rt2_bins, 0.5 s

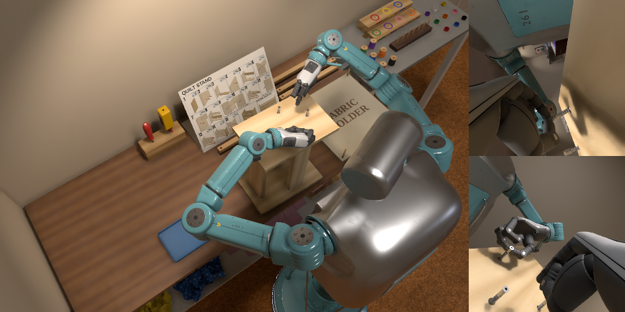R 451 -82 1262, -15 47 -87, -26 83 50, 0, tips 21 44 80, 17 48 125, 6 44 75. L 367 -46 1229, 42 -80 -43, 86 50 -10, 0, tips 18 -37 107, 19 -53 108, 7 -44 69. Base. Camera -163 575 2397, 43 -28 -86, -57 -82 -2

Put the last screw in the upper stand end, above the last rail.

0 128 128 128 128 128 128 255 128 128 128 128 128 128 128 128 128 125 132 126 128 128 128 255 129 128 127 128 128 128 128 128 128 128 128 128
